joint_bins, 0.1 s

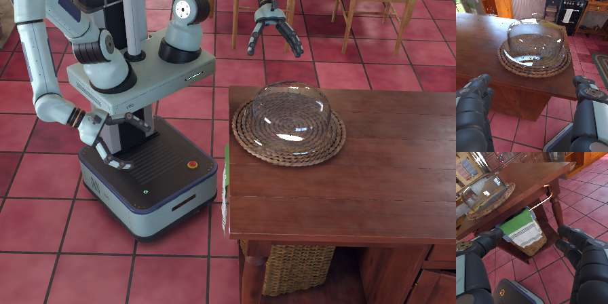R joints 48 11 2 129 55 62 -44, 506 -369 902, 69 57 -45, 37 -81 -46, 104, tips 0 -68 177, 15 59 178, -15 59 178. L joints 16 -11 -7 143 67 36 -39, 489 258 991, 71 -46 -53, -48 -87 11, 152, tips 0 92 177, 15 -91 178, -15 -91 178. Torso joints 381. Camera 1575 -1018 2022, -52 52 -68, 67 74 4

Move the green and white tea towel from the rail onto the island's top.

127 133 129 131 137 128 127 144 128 130 128 128 125 128 128 125 128 128 128 128 128 128 128 128 255 128 128 128 128 128 128 128 128 128 128
